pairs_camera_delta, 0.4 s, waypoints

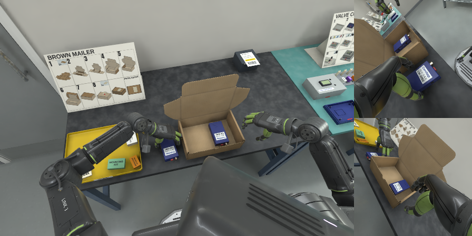R 304 58 780, -16 44 89, -70 -69 21, 56, tips 15 11 125, 21 82 126, 4 82 125, -13 82 121, -27 85 109. L -43 118 882, 1 55 84, -98 17 -11, 81, tips 15 1 125, 24 -94 125, 6 -95 125, -10 -40 66, -21 -39 60. Base. Camera 848, -1 -54 -84

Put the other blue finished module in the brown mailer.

R: position x=+0 y=+0 z=+0 rotation rx=+0.2 ry=-0.3 rz=-0.3 grip=-1 thumb thumb_x=+0 thumb_y=-1 thumb_z=+0 index index_x=+0 index_y=+0 index_z=+0 middle middle_x=+0 middle_y=-1 middle_z=+0 ring ring_x=+0 ring_y=+0 ring_z=+0 little little_x=+0 little_y=+1 little_z=+0 | L: position x=+1 y=+0 z=+0 rotation rx=+0.0 ry=-0.4 rz=-0.4 grip=-1 thumb thumb_x=+0 thumb_y=+0 thumb_z=+0 index index_x=+0 index_y=+0 index_z=+0 middle middle_x=+0 middle_y=-1 middle_z=+0 ring ring_x=+0 ring_y=+0 ring_z=+0 little little_x=+0 little_y=+0 little_z=+0 | base forward=+1 left=+0 turn_left=+0.0
